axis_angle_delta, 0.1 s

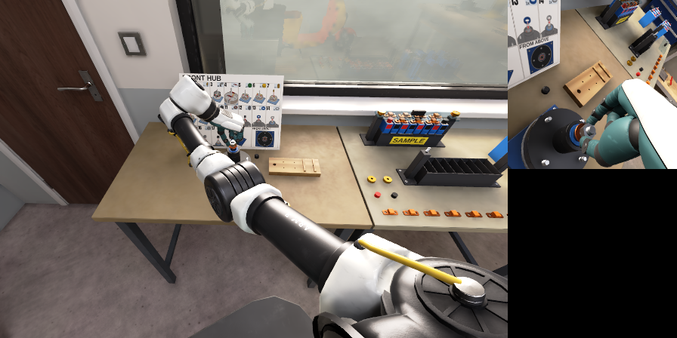R 615 -240 173, 0 0 -100, -19 -98 0, 6, tips 14 32 124, 15 62 125, 7 45 65, -10 41 58, -22 41 52. Base. Head -27 46. Camera 70 -39 653, 61 -31 -73, -45 -89 0

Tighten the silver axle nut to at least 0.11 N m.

position: 0.0 0.0 0.1; rotation: 0.18 -0.03 -0.98 2.0; gripper: 0.0; thumb: 0.2 0.6 -0.1; index: 0.1 -0.6 -0.1; middle: 0.0 0.0 0.0; ring: 0.0 0.0 0.0; little: 0.0 0.0 0.0
base: 0.0 0.0 0.0
